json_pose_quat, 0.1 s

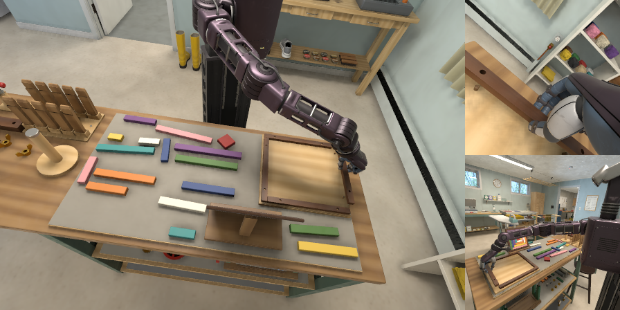R 596 172 68, -1 2 -100, 43 90 1, 13, tips 13 26 104, 20 51 105, 5 51 105, -8 34 48, -18 34 44. Base. Camera 841 -367 665, -53 26 -81, 32 94 9
{"arm": {"position": [0.596, 0.172, 0.068], "rotation": [0.007, -0.221, -0.975, -0.009], "gripper": 0.013, "thumb": [0.013, 0.026, 0.104], "index": [0.020, 0.051, 0.105], "middle": [0.005, 0.051, 0.105], "ring": [-0.008, 0.034, 0.048], "little": [-0.018, 0.034, 0.044]}, "base": [0.000, 0.000, 0.000]}

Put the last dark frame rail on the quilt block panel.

{"arm": {"position": [0.596, 0.171, 0.061], "rotation": [0.007, -0.220, -0.975, -0.005], "gripper": 0.000, "thumb": [0.015, 0.044, 0.098], "index": [0.019, 0.042, 0.102], "middle": [0.005, 0.042, 0.101], "ring": [-0.008, 0.034, 0.047]}}
